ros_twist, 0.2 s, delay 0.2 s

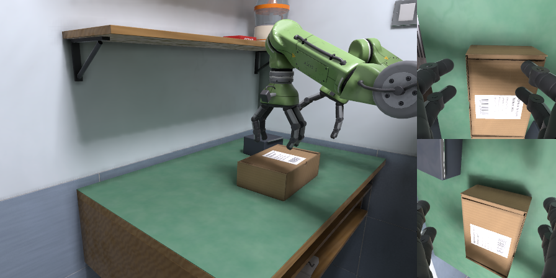R 473 -163 176, 44 14 -89, -88 -11 -46, 126, tips 18 -74 147, 18 74 147, -18 74 146, -18 -74 146. L 464 113 168, 1 -1 -100, 100 3 1, 78, tips 18 48 147, 18 -46 147, -18 -47 147, -18 46 147. Base. Camera 97 794 366, 65 -72 -26, -74 -67 1

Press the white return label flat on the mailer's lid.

right_twist: {linear: {x: 0.000, y: 0.000, z: 0.000}, angular: {x: 0.00, y: 0.00, z: 0.00}}
right_gripper: {position: 0.126}
right_thumb: {thumb_x: 0.000, thumb_y: 0.000, thumb_z: 0.000}
right_index: {index_x: 0.000, index_y: 0.000, index_z: 0.000}
right_middle: {middle_x: 0.000, middle_y: 0.000, middle_z: 0.000}
right_ring: {ring_x: 0.000, ring_y: 0.000, ring_z: 0.000}
left_twist: {linear: {x: 0.000, y: 0.000, z: 0.000}, angular: {x: 0.00, y: 0.00, z: 0.00}}
left_gripper: {position: 0.126}
left_thumb: {thumb_x: 0.000, thumb_y: 0.023, thumb_z: 0.000}
left_index: {index_x: 0.000, index_y: -0.044, index_z: -0.004}
left_middle: {middle_x: 0.000, middle_y: -0.042, middle_z: -0.004}
left_ring: {ring_x: 0.000, ring_y: 0.043, ring_z: -0.004}
cmd_vel: {linear: {x: 0.000, y: 0.000}, angular: {z: 0.00}}
